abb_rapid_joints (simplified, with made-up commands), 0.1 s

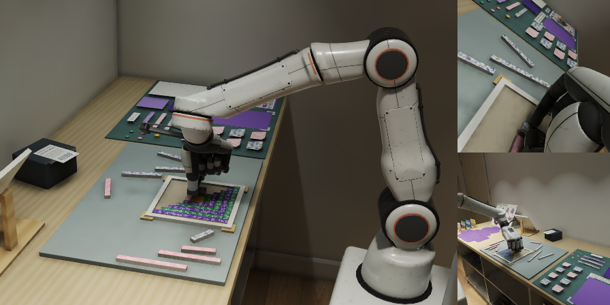R joints -12 10 109 -64 85 87, 562 -35 34, -1 -1 -100, 11 -99 0, 1, tips 24 49 155, 26 79 157, 9 64 89, -14 60 80, -31 59 72. Torso joints 321. Base. Camera 101 1226 782, 26 -86 -43, -95 -32 6
MoveAbsJ [-11.6,9.5,108.6,-63.9,84.6,87.1], v10, fine, tool0;
g_MoveTo 1.0;
Set_thumb [24.3,49.4,155.1];
Set_index [25.9,79.3,156.7];
Set_middle [9.5,63.9,89.0];
Set_ring [-14.0,60.2,79.9];
Set_little [-31.0,59.2,72.4];
Set_torso [321.4];
Set_base [0.0,0.0,0.0];

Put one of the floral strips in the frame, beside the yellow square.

MoveAbsJ [-11.4,8.5,110.5,-63.7,80.5,85.9], v80, fine, tool0;
g_MoveTo 0.0;
Set_thumb [25.3,55.9,152.0];
Set_index [26.8,74.1,154.2];
Set_middle [9.5,63.4,89.2];
Set_ring [-14.2,60.6,79.8];
Set_little [-30.4,59.1,72.8];
Set_base [0.0,-0.1,0.0];
